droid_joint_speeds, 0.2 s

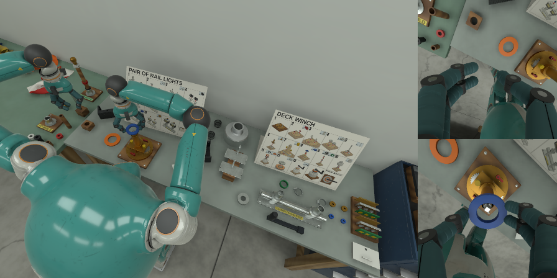R joints 114 17 -69 87 -79 95 -39, 349 132 203, -1 -1 -100, 70 -71 0, 51, tips 0 -35 146, 12 33 147, -12 32 147. L joints 88 112 -55 125 -63 96 -26, 312 377 263, 1 0 -100, 43 -90 1, 26, tips 0 22 145, 12 -21 147, -12 -21 147. Torso joints 468. Base. Camera -61 -318 954, 54 14 -83, 36 -93 9

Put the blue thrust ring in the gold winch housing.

[-0.09, 0.00, -0.08, 0.10, -0.12, -0.11, 0.05, 0.72, 0.000, 0.000, 0.000, 0.000, 0.000, 0.000, 0.000, 0.000, 0.000, 0.00, 0.00, 0.00, 0.00, 0.00, 0.00, 0.00, 0.80, 0.000, 0.000, 0.000, 0.000, 0.000, 0.000, 0.000, 0.000, 0.000, 0.000, 0.000, 0.000, 0.00]
